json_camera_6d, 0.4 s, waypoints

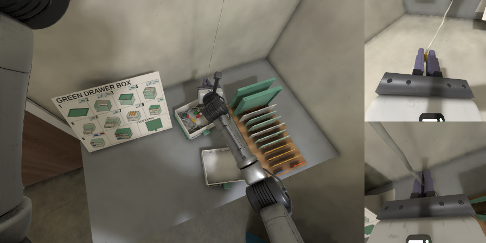R 105 -168 742, -11 -73 67, 99 -10 5, 3. L 96 -369 298, 30 12 95, -94 22 27, 10. Base. Head 17 66. Camera 802, 0 -41 -91
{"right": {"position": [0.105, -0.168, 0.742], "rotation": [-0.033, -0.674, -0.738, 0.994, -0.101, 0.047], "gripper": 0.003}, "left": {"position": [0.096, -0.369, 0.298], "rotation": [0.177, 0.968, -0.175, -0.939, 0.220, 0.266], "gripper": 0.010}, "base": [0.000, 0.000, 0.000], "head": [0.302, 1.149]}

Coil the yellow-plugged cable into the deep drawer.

{"right": {"position": [0.030, -0.103, 0.766], "rotation": [-0.033, -0.674, -0.738, 0.994, -0.100, 0.047], "gripper": 0.001}, "left": {"position": [0.019, -0.307, 0.323], "rotation": [0.367, 0.892, -0.264, -0.901, 0.411, 0.137], "gripper": 0.000}, "base": [0.000, 0.000, 0.000], "head": [0.302, 1.149]}
